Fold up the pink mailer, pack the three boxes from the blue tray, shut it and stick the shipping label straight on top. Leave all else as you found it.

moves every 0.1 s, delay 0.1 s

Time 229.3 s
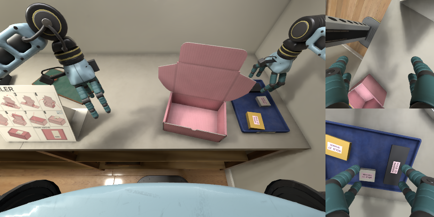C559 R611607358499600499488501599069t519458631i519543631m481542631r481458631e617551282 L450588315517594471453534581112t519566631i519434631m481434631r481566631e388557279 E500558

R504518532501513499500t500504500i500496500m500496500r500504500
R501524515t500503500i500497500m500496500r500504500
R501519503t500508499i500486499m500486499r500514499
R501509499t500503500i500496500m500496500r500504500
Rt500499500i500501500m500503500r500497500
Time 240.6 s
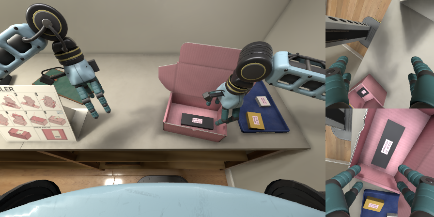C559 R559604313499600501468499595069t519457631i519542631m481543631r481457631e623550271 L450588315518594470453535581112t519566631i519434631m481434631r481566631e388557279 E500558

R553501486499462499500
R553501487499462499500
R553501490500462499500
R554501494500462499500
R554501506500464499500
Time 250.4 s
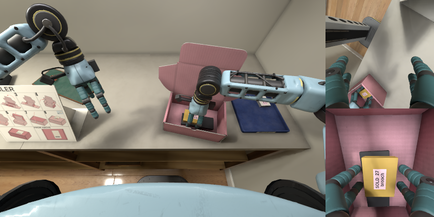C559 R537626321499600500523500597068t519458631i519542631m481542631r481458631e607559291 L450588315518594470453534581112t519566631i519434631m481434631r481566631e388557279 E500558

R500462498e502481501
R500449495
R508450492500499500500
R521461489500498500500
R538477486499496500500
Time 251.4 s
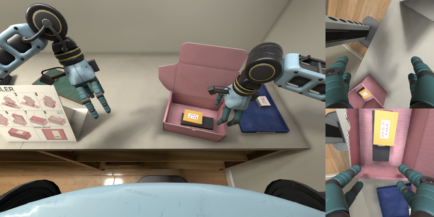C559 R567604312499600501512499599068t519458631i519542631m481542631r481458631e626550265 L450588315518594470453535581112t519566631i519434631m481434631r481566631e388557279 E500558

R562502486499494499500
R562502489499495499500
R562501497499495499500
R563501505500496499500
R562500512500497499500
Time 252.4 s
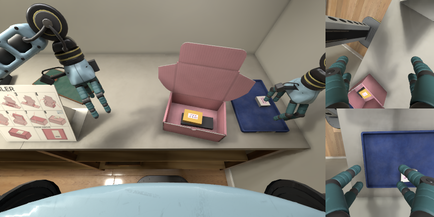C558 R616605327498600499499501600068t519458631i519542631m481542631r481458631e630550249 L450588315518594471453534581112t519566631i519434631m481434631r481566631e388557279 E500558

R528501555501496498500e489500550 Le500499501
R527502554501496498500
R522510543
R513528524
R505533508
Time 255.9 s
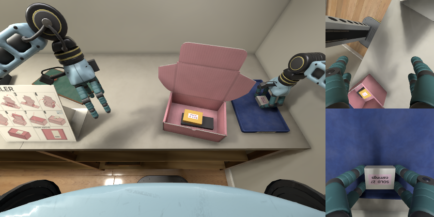C559 R625629345500600500494500600050t519468631i519533631m481533631r481467631e624556270 L450588315518594470453534581112t519566631i519434631m481434631r481566631e388556279 E500558

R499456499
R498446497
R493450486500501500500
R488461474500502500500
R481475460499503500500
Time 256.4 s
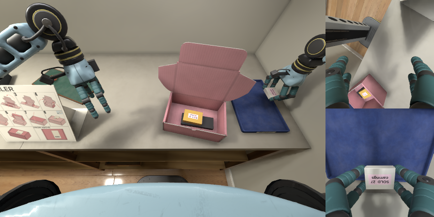C559 R624610342500600501494499600050t519468631i519533631m481533631r481467631e627551263 L450588315518594470453534581112t519566631i519434631m481434631r481566631e388556279 E500558

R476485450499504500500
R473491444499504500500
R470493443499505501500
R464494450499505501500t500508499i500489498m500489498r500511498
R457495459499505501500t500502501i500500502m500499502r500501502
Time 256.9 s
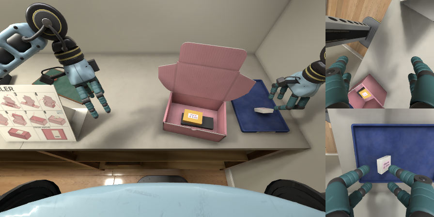C558 R613603321501600501501499600030t519476630i519521629m481521629r481479629e631549244 L450588315518594470453534581112t519566631i519434631m481434631r481566631e388556279 E500558

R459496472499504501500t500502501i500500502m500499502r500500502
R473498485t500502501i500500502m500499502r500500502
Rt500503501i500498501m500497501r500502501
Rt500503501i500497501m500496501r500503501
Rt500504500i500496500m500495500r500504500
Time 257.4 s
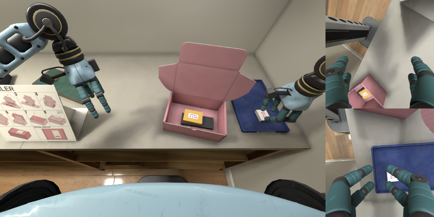C558 R600602312500600501505499600022t519480631i519519631m481517631r481482631e631549241 L450588315518594470453534581112t519566631i519434631m481434631r481566631e388556279 E500558

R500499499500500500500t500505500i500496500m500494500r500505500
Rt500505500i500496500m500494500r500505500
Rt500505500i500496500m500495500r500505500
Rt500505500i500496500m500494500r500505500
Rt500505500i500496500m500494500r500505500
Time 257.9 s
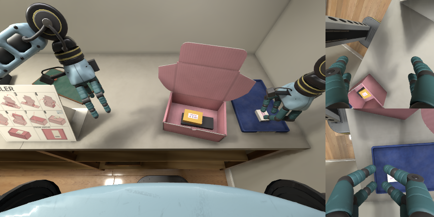C558 R600602312500600501505499600008t519488631i519513631m481509631r481489631e631549241 L450588315518594470453534581112t519566631i519434631m481434631r481566631e388556279 E500558

Rt500505500i500496500r500505500
Rt500503500i500498500m500499500r500502500
R503501502500490500500t500486500i500513500m500517499r500486500
R509502507500475500500t500473500i500525500m500529499r500474500
R514503511500463500500t500475500i500525500m500528499r500474500
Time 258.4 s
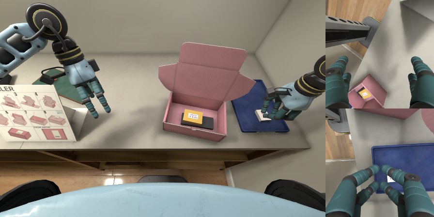C558 R601602312500600500498500600015t519484631i519516631m481513632r481485632e631549242 L450588315518594470453534581112t519566631i519434631m481434631r481566631e388556279 E500558

R517503513500458500500t500485500i500516500
R517503513501456499500
R517504513501456499500m500503500
R516505512501456499500
R515507512500456500500
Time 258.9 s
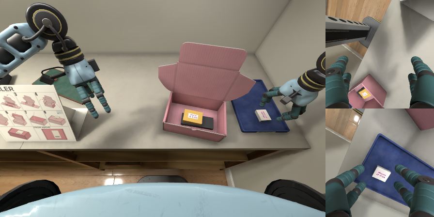C558 R609604319500600501437499577055t519464632i519536631m481536631r481464631e631549245 L450588315518594470453534581112t519566631i519434631m481434631r481566631e388556279 E500558

R514512511500456500500
R512517510500456499500
R511520508500456499500
R510521507500456499500
R508516506501465500500
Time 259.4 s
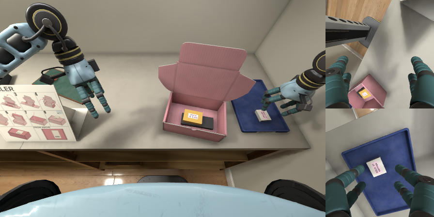C559 R615612324500600500401500512056t519464632i519536631m481537631r481464631e630551249 L450588315518594470453534581112t519566631i519434631m481434631r481566631e388556279 E500558

R504508503501480500500
R501502500
hold
hold
R499501499
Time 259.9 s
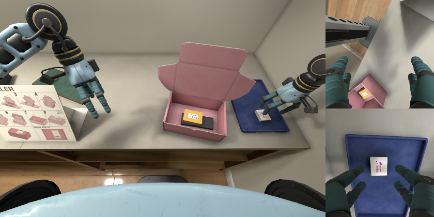C558 R617615325500600500400500494056t519464632i519536631m481537631r481464631e630551250 L450588315518594470453534581112t519566631i519434631m481434631r481566631e388556279 E500558

R499511499500500499500
R500522499
R500527499
R500527499
R499524499
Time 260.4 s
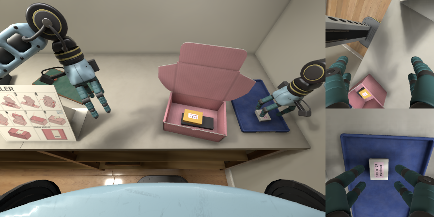C559 R617622325500600500400500494056t519464632i519536631m481537631r481464631e630552251 L450588315518594470453534581112t519566631i519434631m481434631r481566631e388556279 E500558

R499520499
R500513499
hold
hold
hold
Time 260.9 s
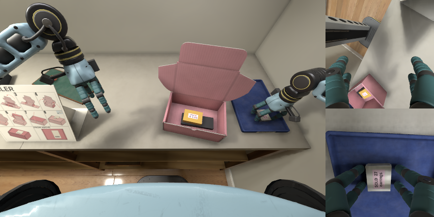C559 R617629325500600500400500494056t519464632i519536631m481537631r481464631e630553252 L450588315518594470453534581112t519566631i519434631m481434631r481566631e388556279 E500558

Rt500505500i500495500m500495500r500505500
hold
Rt500505500i500495500m500495500r500505500
Rt500506500i500495500m500495500r500505500
Rt500506500i500495500m500495500r500506500
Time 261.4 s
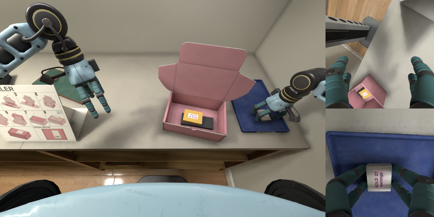C559 R617629325500600500400500494045t519470632i519531631m481531631r481469631e630553252 L450588315518594470453534581112t519566631i519434631m481434631r481566631e388556279 E500558

Rt500506500i500495500m500495500r500506500
Rt500501500i500499500m500498500r500502500
Rt500505499i500494499m500495499r500505499
Rt500508497i500488497m500489497r500510497
Rt500510497i500484496m500485496r500514496
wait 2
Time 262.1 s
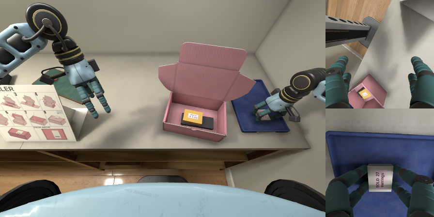C559 R617629325500600500400500494040t519473631i519529631m481528631r481473631e630553252 L450588315518594470453534581112t519566631i519434631m481434631r481566631e388556279 E500558

R499497499
R499486499
R499473499
R499457499
R497447498
R488450493500501500500
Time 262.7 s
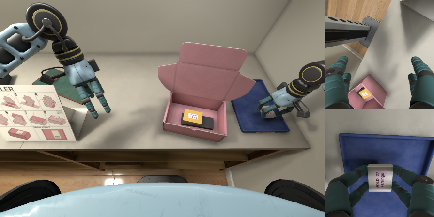C559 R616616325500600501400500494040t519473631i519529631m481528631r481473631e630551250 L450588315518594470453534581112t519566631i519434631m481434631r481566631e388556279 E500558

R477460487499503500500
R462474479499505500500
R452484473499507500500
R446489470500508500500
R445491470500508501500
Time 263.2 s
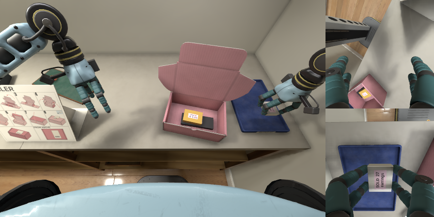C558 R598603315502600501400501504040t519473631i519529631m481528631r481473631e631549246 L450588315518594470453534581112t519566631i519434631m481434631r481566631e388556279 E500558

R443493474499508501500
R442495481499507501500
R440497493499506501500e494504539 Le499500500
R439499504499505501500e489504553
R438500510500505501500e482502560
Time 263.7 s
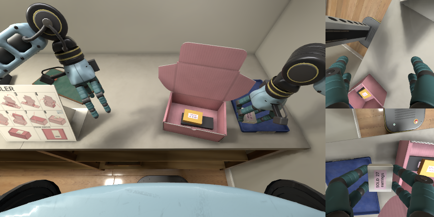C558 R574602310501600500401501513040t519473631i519529631m481528631r481473631e629550257 L450588315518594470453534581112t519566631i519434631m481434631r481566631e388556279 E500558

R438500512500505501500
R437500512500505501500
R437500512500505501500
R437500512500504501500
R440500511500504501500
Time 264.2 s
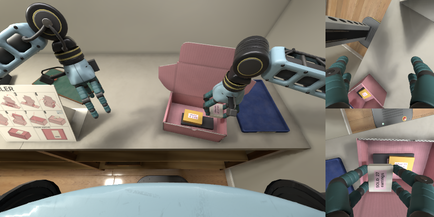C559 R547602316501600500402501520039t519473631i519529631m481528631r481473631e615552284 L450588315517594470453534581112t519566631i519434631m481434631r481566631e388556279 E500558

R458500507
R479500502501502501500
hold
R500500498
hold
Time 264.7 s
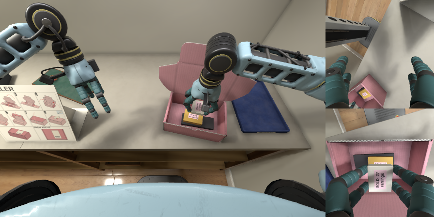C559 R536602318501600500403501523039t519473631i519529631m481528631r481473631e607553292 L450588315518594470453534581112t519566631i519434631m481434631r481566631e388556279 E500558

hold
hold
R500500500
hold
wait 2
R501519502
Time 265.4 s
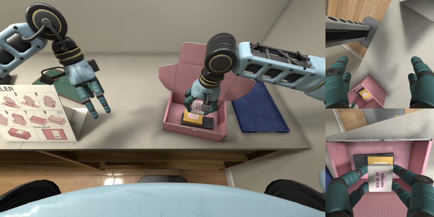C559 R536602318501600500403501523039t519473631i519529631m481528631r481473631e607553292 L450588315518594470453534581112t519566631i519434631m481434631r481566631e388556279 E500558

R502537505500500501500
R503545505e500515498
R503541504
R502531502
R501522500
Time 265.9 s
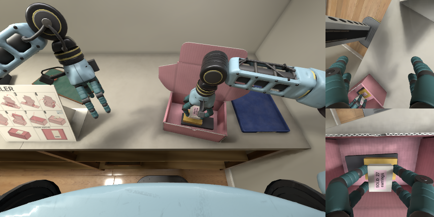C559 R537617320500600500403500523039t519473631i519529631m481528631r481473631e607559291 L450588315518594470453534581112t519566631i519434631m481434631r481566631e388556279 E500558

R500511499
hold
hold
hold
Rt500504500i500493499m500493499r500506499
Rt500500501i500500501m500501500r500500501
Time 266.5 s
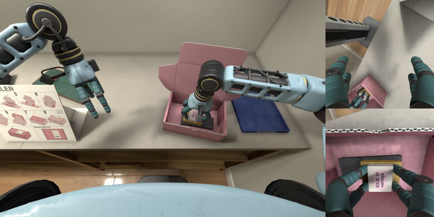C559 R537621321500600500403500523040t519473631i519529631m481529631r481473631e607560291 L450588315518594470453534581112t519566631i519434631m481434631r481566631e388556279 E500558

Rt500498500i500502500m500502500r500498500
Rt500496500i500504500m500504500r500496500
Rt500492500i500507500m500507500r500493500
Rt500491500i500507500r500492500
Rt500491500i500507500m500503500r500492500
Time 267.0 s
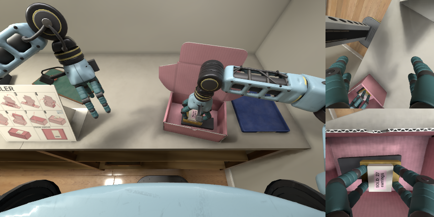C559 R537621321500600500403500523051t519467631i519534631m481535631r481467631e607560291 L450588315518594470453534581112t519566631i519434631m481434631r481566631e388556279 E500558

Ri500506499
Rt500498499r500495499
Rt500502500r500496500
R501493499t500503500i500498500r500498500
R501480499i500496500m500499500r500502500
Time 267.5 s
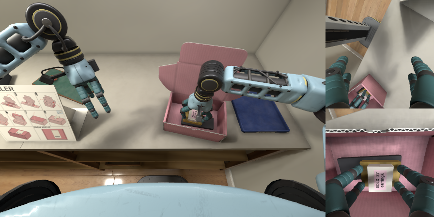C559 R537621320500600500403500523060t519463631i519540631m481536631r481461631e607560291 L450588315518594470453534581112t519566631i519434631m481434631r481566631e388556279 E500558

R501466497500496499500
R501459493500489499500r500503500
R502459490501480498500
R504464489501471497500
R506470490502465497500
